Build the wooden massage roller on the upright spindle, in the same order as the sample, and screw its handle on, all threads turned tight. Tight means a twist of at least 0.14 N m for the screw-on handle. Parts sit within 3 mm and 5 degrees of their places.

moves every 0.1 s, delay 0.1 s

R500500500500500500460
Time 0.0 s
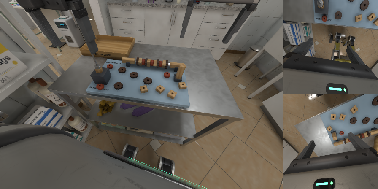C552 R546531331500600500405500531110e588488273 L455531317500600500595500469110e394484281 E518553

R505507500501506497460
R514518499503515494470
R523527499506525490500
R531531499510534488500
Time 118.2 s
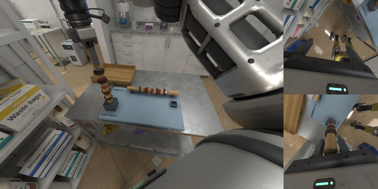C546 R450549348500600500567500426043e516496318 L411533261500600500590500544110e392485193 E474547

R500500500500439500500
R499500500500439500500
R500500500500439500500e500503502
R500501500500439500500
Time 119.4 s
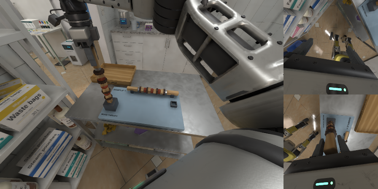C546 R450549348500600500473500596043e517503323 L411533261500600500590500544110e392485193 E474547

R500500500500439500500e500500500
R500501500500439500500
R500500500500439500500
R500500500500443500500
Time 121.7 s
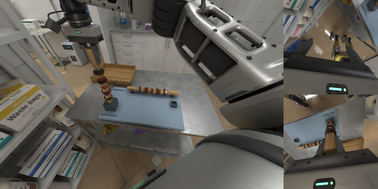C546 R450549348500600500409500541028e517505323 L411533261500600500590500544110e392485193 E474547

R500500500500562500500
R500500500500561500500e500493497
R500500500500561500500
R500500500500561500500
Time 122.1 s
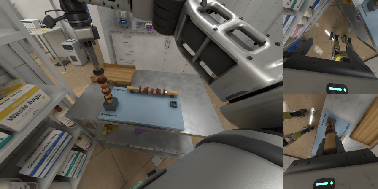C546 R450549348500600500464500593028e517503322 L411533261500600500590500544110e392485192 E474547

R500500500500560500500
R500500500500548500500
R500500500500532500500
R500500500500523500500
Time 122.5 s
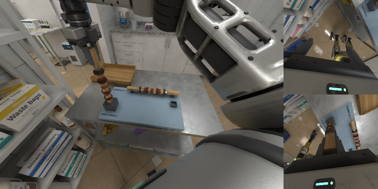C546 R450549348500600500544500590028e517501322 L411533261500600500590500544110e392485193 E474547

R500500500500521500500
R500500500500520500500
R500500500500521500500
R500500500500533500500
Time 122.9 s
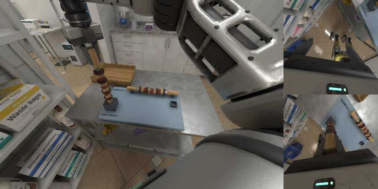C546 R450549348500600500570500571028e517501321 L411533261500600500590500544110e392485193 E474547

R500500500500549500500
R500500500500558500500
R500500500500560500500e498492496
R500500500500548500500
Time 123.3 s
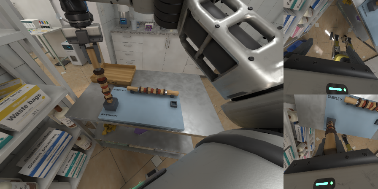C546 R450549348500600500599500515028e517500321 L411533261500600500590500544110e392485193 E474547

R500500500500532500500
R500500500500523500500
R500500500500520500500
R500500500500520500500
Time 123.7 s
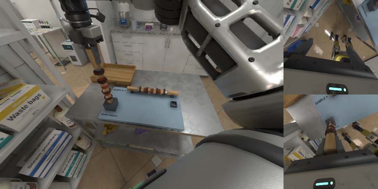C546 R450549348500600500592500461028e516497320 L411533262500600500590500544110e392485193 E474547

R500500500500521500500
R500500500500533500500
R500500500500548500500
R500500500500550500500
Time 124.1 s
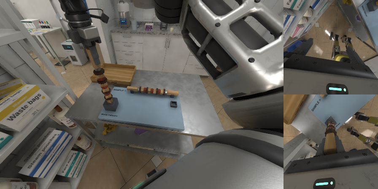C546 R450549348500600500572500431028e516497319 L411533261500600500590500544110e392485193 E474547

R500500500500541500515
R500500500500524500500
R500500500500509500500
hold
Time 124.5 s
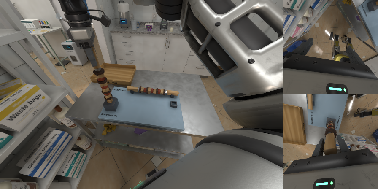C546 R450549348500600500521500402043e516495318 L411533261500600500590500544110e392485193 E474547

R500500500500498499500
R500500500500480499500
R500500500500456500500
R500500500500443501500
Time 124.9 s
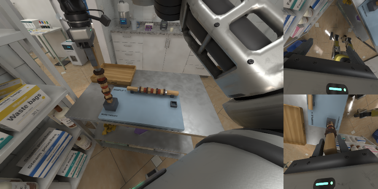C546 R450549348501600500532500405043e515496318 L411533261500600500590500544110e392485193 E474547

R500500500500439500500
R501500500500439500500e500503503
R500500500500440500500
R500500500500452500500
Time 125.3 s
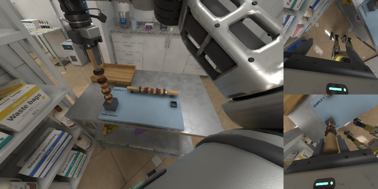C546 R450549348500600500593500463043e516498320 L411533261500600500590500544110e392485192 E474547

R500500500500468500500
R500500501500478500500
R500500500500480500500
R500500500500480500500
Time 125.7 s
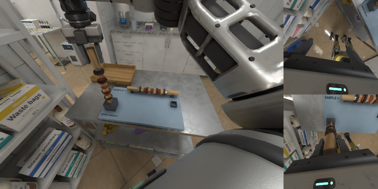C546 R450549348500600500598500520043e517499321 L411533261500600500590500544110e392485193 E474547

R500500500500479500500
R500500500500467500500
R500500500500451500500
R500500500500442500500
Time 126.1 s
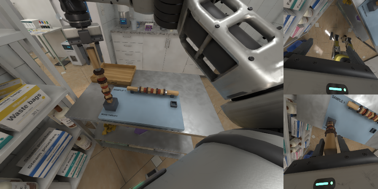C546 R450549348500600500581500559043e517501321 L411533261500600500590500544110e392485193 E474547

R500500500500439500500
R500500500500439500500
R500500500500439500500
R500501500500439500500
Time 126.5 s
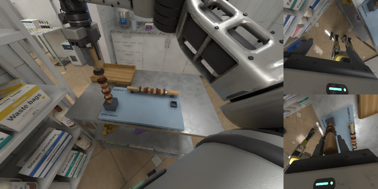C546 R450549348500600500517500599043e517502322 L411533261500600500590500544110e392485193 E474547

R500500500500439500500e500502501
R500500500500439500500
R500500500500440500500
R500500500500452500500
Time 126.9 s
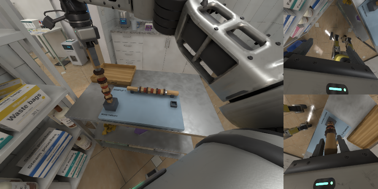C546 R450549348500600500434500575043e517504323 L411533261500600500590500544110e392485193 E474547

R500500500500468499500
R500500500500477499500
R500500500500480500500
R500500500500480500500
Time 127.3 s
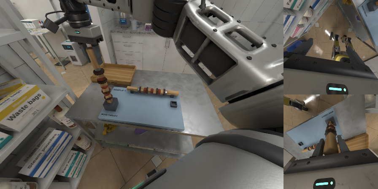C546 R450549348501600500403501526043e517505323 L411533261500600500590500544110e392485193 E474547

R500500500500480500500
R499500499500476500500
R500500500500471500473
R500500500500478500500
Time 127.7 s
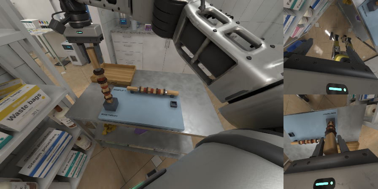C546 R450549348500600500400500492040e517506324 L411533261500600500590500544110e392485193 E474547

hold
hold
R500500500500502500500
R500501500500520500500
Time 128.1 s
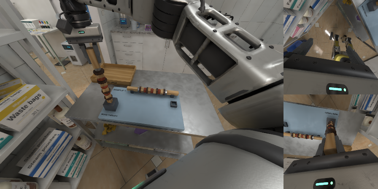C546 R450549348500600500402500479028e517506324 L411533261500600500590500544110e392485193 E474547

R500501500500544500500
R500501500500557500500e500494498
R500501500500560500500
R500501500500561500500
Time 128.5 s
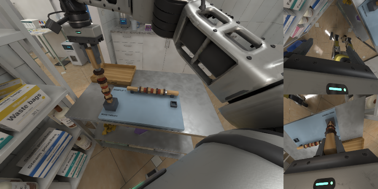C546 R450549348500600500405500530028e517505323 L411533262500600500590500544110e392485193 E474547

R500501500500561500500
R500501500500561500500
R500501500500562500500
R500501500500562500500
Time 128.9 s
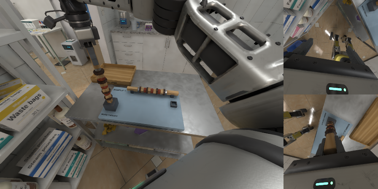C546 R450549348500600500474500597028e517503323 L411533262500600500590500544110e392485193 E474547

R500501500500560500500
R500501500500547500500
R500501500500532500500e500495497
R500501500500523500500
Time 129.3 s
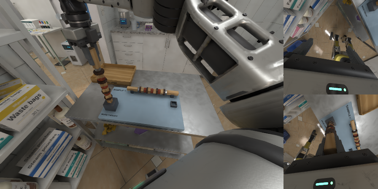C546 R450549348500600500544500590028e517502322 L411533261500600500590500544110e392485193 E474547

R500501500500521500500
R500501500500520500500
R500501500500521500500
R500501500500533500500
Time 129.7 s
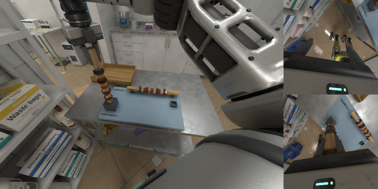C546 R450549348500600500570500571028e517500321 L411533261500600500590500544110e392485193 E474547

R500501500500549500500
R500501500500558500500
R500500500500560500500
R500500500500548500500
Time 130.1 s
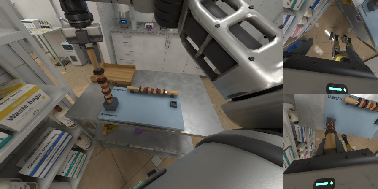C546 R450549348500600500600500504028e517499320 L411533262500600500590500544110e392485193 E474547

R500500500500532500500
R500500500500523500500
R500500500500520500500
R500500500500520499500
